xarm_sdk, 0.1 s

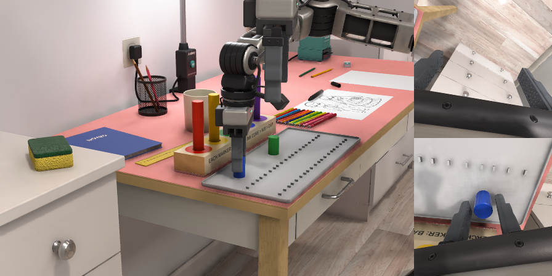R 476 -10 784, 0 0 -100, -1 100 0, 36. L 376 322 1022, 0 0 -100, 0 100 0, 110. Base. Camera 306 1178 1212, 18 -94 -30, -98 -19 -1
right.set_servo_cartesian([475.9, -10.4, 784.0, -179.9, -0.1, -179.4])
right.set_gripper_position(276)
left.set_servo_cartesian([376.1, 321.6, 1021.8, 180.0, 0.0, -179.9])
left.set_gripper_position(850)
base.move(0.0, 0.0, 0.0)

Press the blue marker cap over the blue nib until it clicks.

right.set_servo_cartesian([475.8, -10.5, 783.7, -180.0, 0.0, -179.4])
right.set_gripper_position(65)
left.set_servo_cartesian([376.1, 321.6, 1021.7, 180.0, 0.0, -179.9])
base.move(0.2, 0.0, 0.0)
